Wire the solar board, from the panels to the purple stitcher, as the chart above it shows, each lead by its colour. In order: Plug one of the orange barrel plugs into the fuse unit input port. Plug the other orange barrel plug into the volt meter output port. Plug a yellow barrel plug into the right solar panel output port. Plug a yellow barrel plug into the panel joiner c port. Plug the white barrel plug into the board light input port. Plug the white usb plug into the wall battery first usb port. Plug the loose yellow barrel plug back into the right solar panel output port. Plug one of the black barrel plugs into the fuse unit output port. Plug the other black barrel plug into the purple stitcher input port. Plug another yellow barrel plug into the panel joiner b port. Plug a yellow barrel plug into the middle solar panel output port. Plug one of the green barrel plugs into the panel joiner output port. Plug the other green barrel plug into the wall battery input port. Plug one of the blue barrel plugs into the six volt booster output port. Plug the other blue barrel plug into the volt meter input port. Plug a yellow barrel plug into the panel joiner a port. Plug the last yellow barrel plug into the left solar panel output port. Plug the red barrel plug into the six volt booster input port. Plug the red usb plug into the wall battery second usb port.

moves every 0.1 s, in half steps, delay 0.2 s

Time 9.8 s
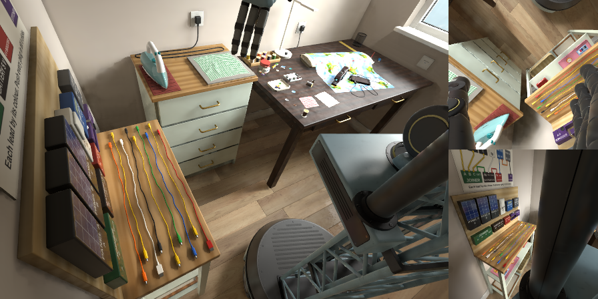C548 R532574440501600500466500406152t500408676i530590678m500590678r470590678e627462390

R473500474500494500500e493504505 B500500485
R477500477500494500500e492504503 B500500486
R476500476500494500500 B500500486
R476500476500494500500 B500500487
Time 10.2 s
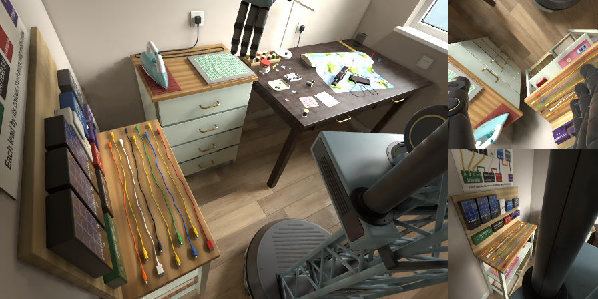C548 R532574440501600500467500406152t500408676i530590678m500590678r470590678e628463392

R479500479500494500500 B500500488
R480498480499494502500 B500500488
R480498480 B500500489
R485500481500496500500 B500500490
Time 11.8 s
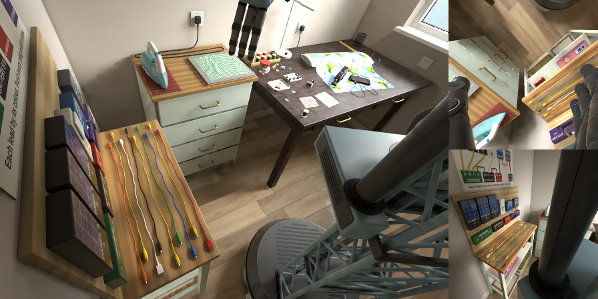C548 R529574438500600500468500405152t500408676i530590678m500590678r470590678e628464394

R497500497
R497500495500498500500
R494500492
R497498492 B502500500
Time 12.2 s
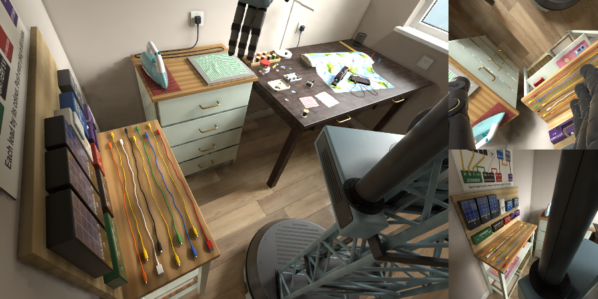C548 R529574437501600500468500405152t500408676i530590678m500590678r470590678e628464394

R501500493 B504500500
R502500494 B505500500
R499500492 B505500500
R499498486 B506500500
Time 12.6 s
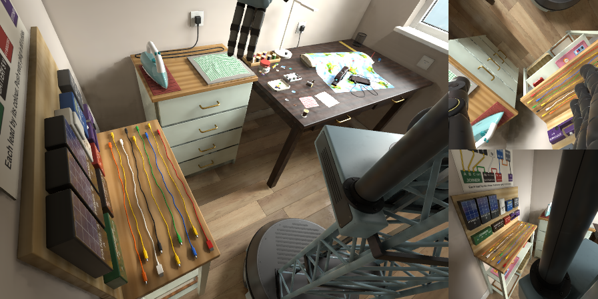C548 R529574437501600500469500405152t500408676i530590678m500590678r470590678e628464395

R500500484 B507500501
R500500484 B508500501
R499500480 B509500500
R500500479 B510500500
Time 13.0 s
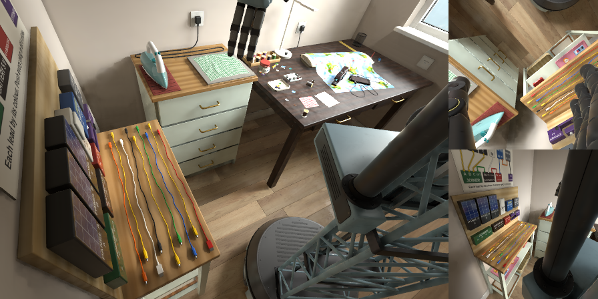C548 R528574437501600500469500405152t500408676i530590678m500590678r470590678e628463396

R500500479 B511500500
R498500477 B512500500
R498500475 B513500500
R500498473 B514500500
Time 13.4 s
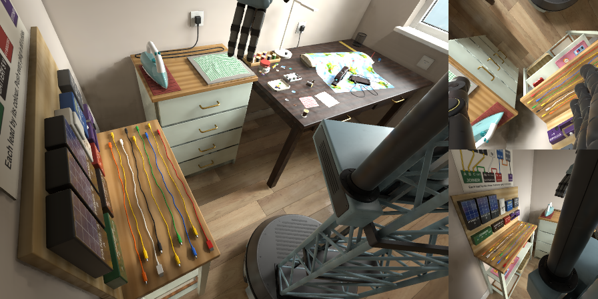C548 R528574436501600500469500405152t500408676i530590678m500590678r470590678e628462397

R498498472 B514500500
R499500470 B514500500
R498500469 B515500500
R499500467 B516500500
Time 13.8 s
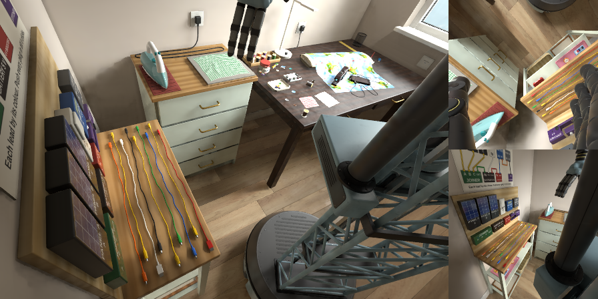C548 R528574436501600500469500405152t500408676i530590678m500590678r470590678e629460401

R499500470 B516500500
R499500467 B517500500
R499500465 B517500500
R498500466 B517500500
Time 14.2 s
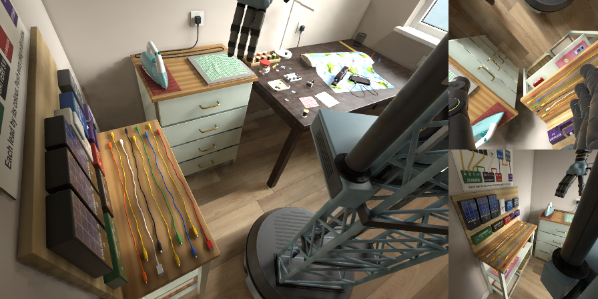C548 R528574436501600500469500405152t500408676i530590678m500590678r470590678e629459403

R498498466 B517500500
R499498465 B517500500
R500500466 B517500500
R499500467 B518500500
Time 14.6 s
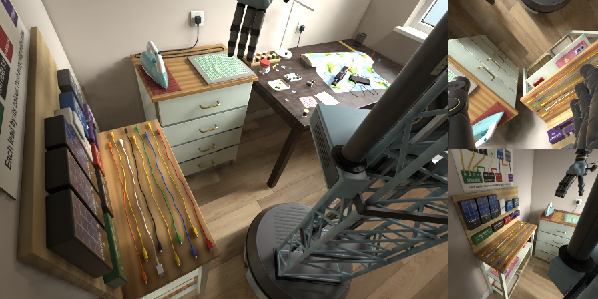C548 R528574436501600500469500405152t500408676i530590678m500590678r470590678e629458406

R498500466 B518500500
R498500466 B517500500
R498500466 B516500500
R499500467 B516500501
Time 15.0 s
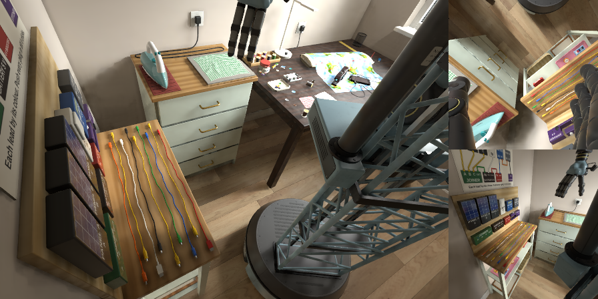C548 R528574437501600500469500405152t500408676i530590678m500590678r470590678e630456410

R499500470 B516500501
R499498470 B516500500
R498498469 B515500500
R499500470 B514500500
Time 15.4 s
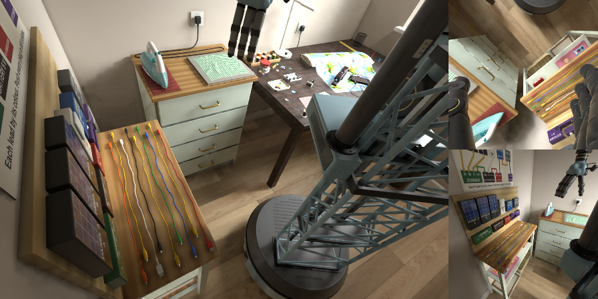C548 R528574436501600500469500405152t500408676i530590678m500590678r470590678e630455414

R500500473 B513500500
R500500473 B513500500
R500500476 B512500500
R498500477 B512500500
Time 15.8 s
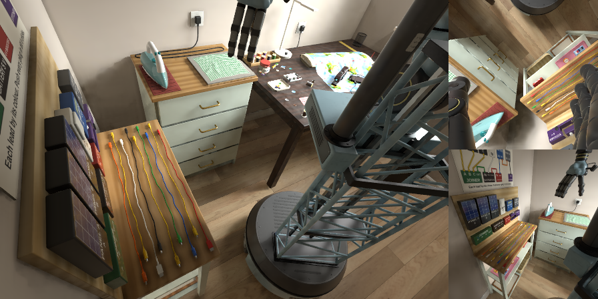C548 R528574436501600500469500405152t500408676i530590678m500590678r470590678e630455416

R500500479 B511500500
R500500482 B510500500
R499500483 B508500500
R500500484 B507500500
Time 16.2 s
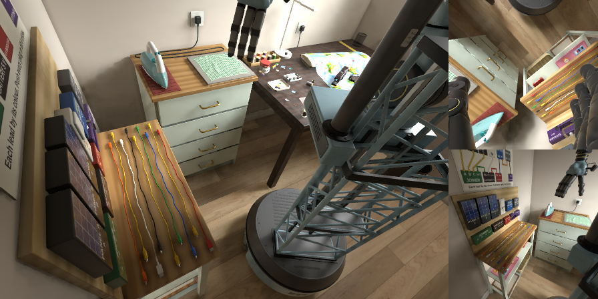C548 R528574436501600500469500405152t500408676i530590678m500590678r470590678e630454419

R501500487 B507500500
R499498489 B506500500
R499498492 B505500500
R499500492
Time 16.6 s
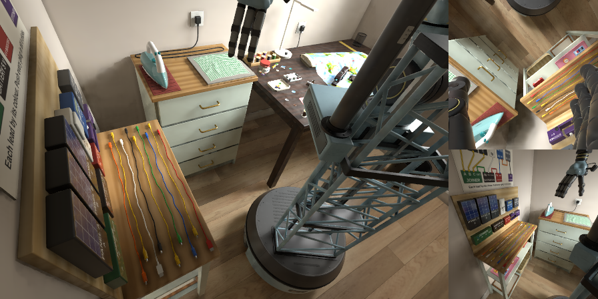C548 R528574436501600500469500405152t500408676i530590678m500590678r470590678e630454420

R500500494 B502500500
hold
R502500501
R503500503
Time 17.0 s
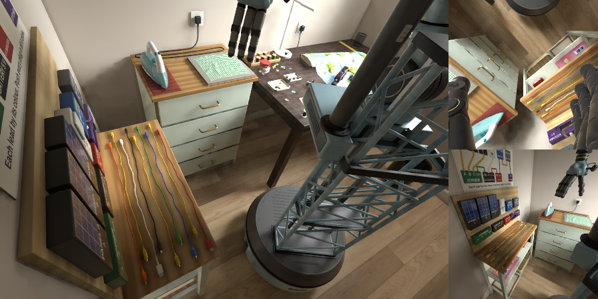C548 R528574436501600500469500405152t500408676i530590678m500590678r470590678e630454422

B500500502
R502498504
R502500504500502500500 B500500503
R502500504 B500500504
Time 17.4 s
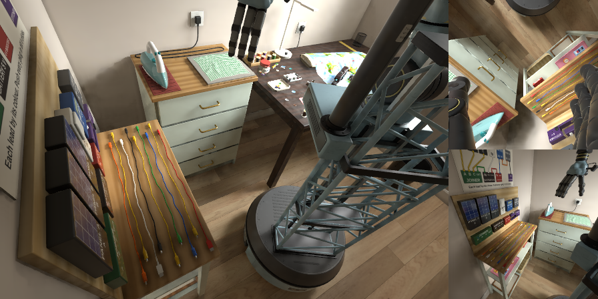C548 R528574436501600500470500405152t500408676i530590678m500590678r470590678e631453421

R502500504 B500500505
R503500505 B500500506
R505500507500502500500 B500500507
R505498507 B500500507
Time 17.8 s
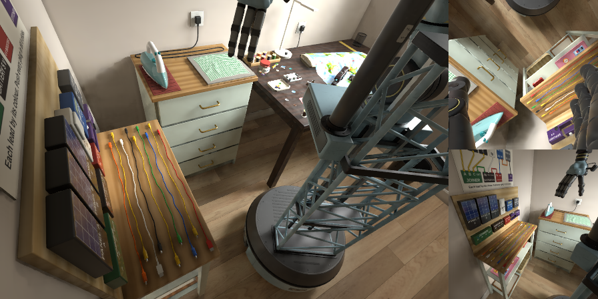C548 R528574436501600500470500405152t500408676i530590678m500590678r470590678e630453421

R505498510500504500500 B500500507
R505500512 B500500508
R507500514500502500500 B500500510
R507500514500502500500 B500500510
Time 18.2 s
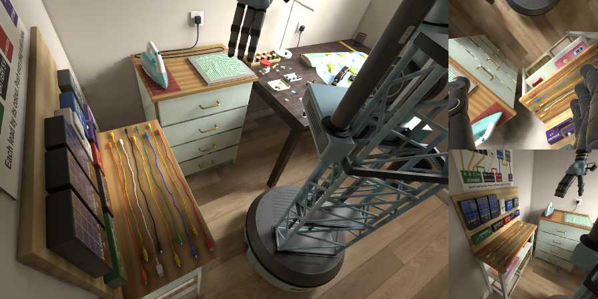C548 R528574435501600500470500405152t500408676i530590678m500590678r470590678e630453420

R507500514502504501500 B500500511
R508500518502504501500 B500500511
R508500518500504500500 B500500512
R510500519500506500500 B500500513
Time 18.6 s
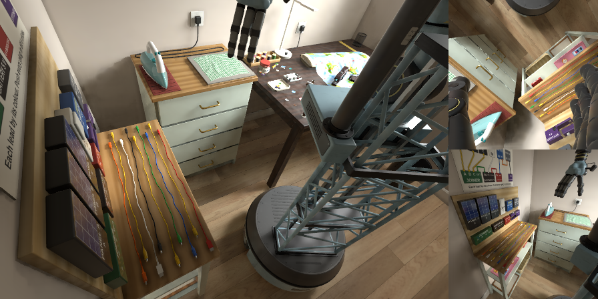C548 R527574435500600500471500404152t500408676i530590678m500590678r470590678e630453419

R510500519501506498500 B500500514
R510498519501504498500 B500500514
R510500522500504500500 B500500514
R512500523500506500500 B500500515
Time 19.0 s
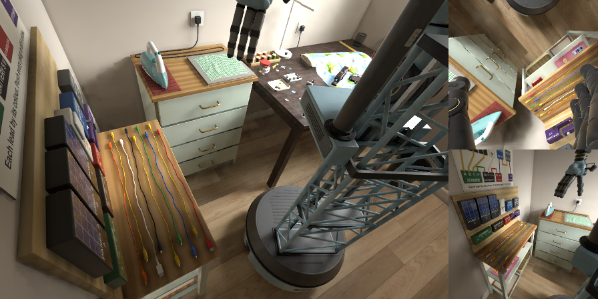C548 R527574434501600500471500404152t500408676i530590678m500590678r470590678e629453418

R513500522500506500500 B500500516
R512500523500506500500 B500500517
R512500526500506500500 B500500518
R513500527500506500500 B500500518
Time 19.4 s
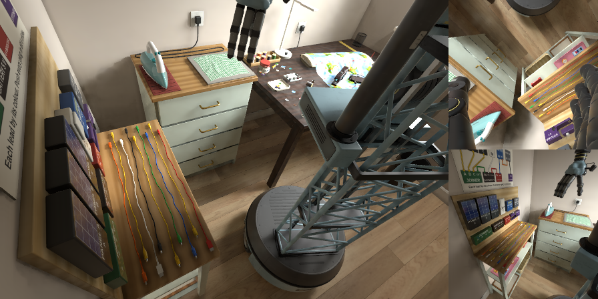C548 R527574434500600500472500404152t500408676i530590678m500590678r470590678e629452416

R513500527500508500500 B500500518
R513500530500508500500 B500500519
R513500530501508498500 B500500520
R513500530501508498500 B500500520
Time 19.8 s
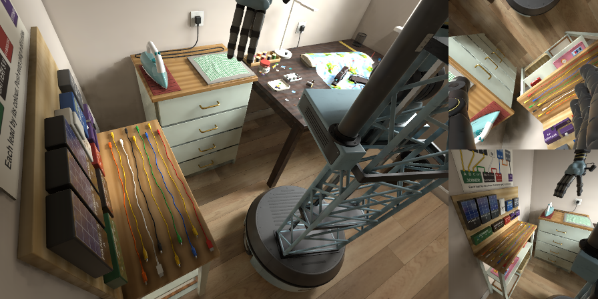C548 R527574433500600500472500404152t500408676i530590678m500590678r470590678e628452414

R515498532500508500500 B500500520
R516498533500508500500 B500500521
R516500533500508500500 B500500521
R514500533500508500500 B500500522
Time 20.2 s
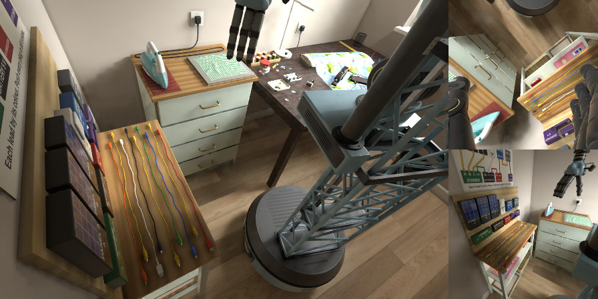C548 R527574433500600500472500404152t500408676i530590678m500590678r470590678e628452413

R515500534500508500500 B500500522
R517500536500508500500 B500500523
R517500536500508500500 B500500523
R517500536503508500500 B500500523
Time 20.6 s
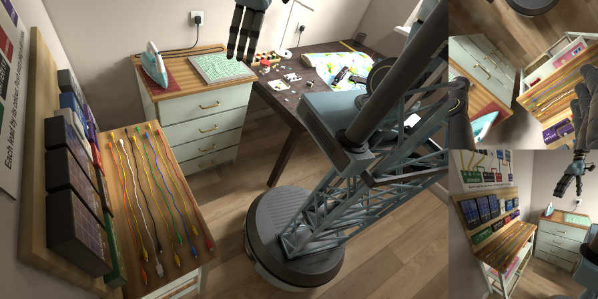C548 R527574433500600499472500404152t500408676i530590678m500590678r470590678e627452410

R517500539503510500500 B500500523
R517498539500510500500 B500500524
R517500539500510500500 B500500525
R518500540500510500500 B500500525
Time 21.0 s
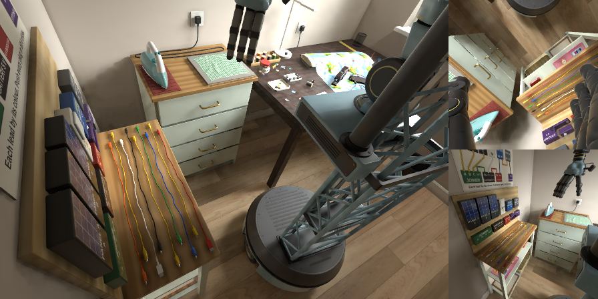C548 R526574432500600500473500404152t500408676i530590678m500590678r470590678e626452408

R520500538500510500500 B500500525
R518500540501510498500 B500500525
R517500541501510498500 B500500525
R517500541500510500500 B500500525
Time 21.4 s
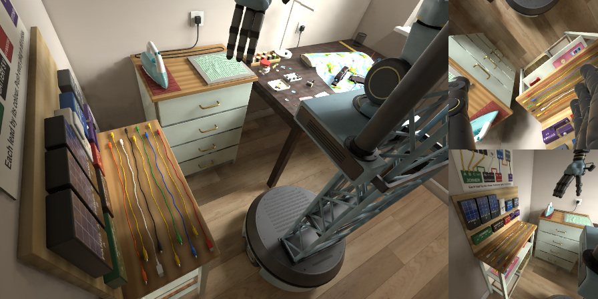C548 R526574432500600499473500404152t500408676i530590678m500590678r470590678e626451406

R520500541500510500500 B500500525
R520498541500510500500 B500500525
R520500541501510498500 B500500525
R520500541503510500500 B500500526
